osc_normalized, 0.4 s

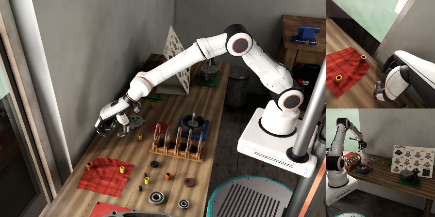R 680 441 86, -3 8 -100, 86 52 2, 21, tips 24 37 155, 24 97 157, 9 62 105, -14 57 94, -30 56 84. Base. Camera -31 1226 1008, 40 -70 -59, -86 -51 1

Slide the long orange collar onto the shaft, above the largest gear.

[0.090, 0.534, -0.131, -0.024, 0.000, -0.032, 0.69, 0.000, 0.000, 0.000, 0.000, 0.000, 0.000, 0.000, 0.000, 0.000, 0.000, 0.000, 0.000, 0.000, 0.000, 0.000, 0.000, 0.000, 0.000]
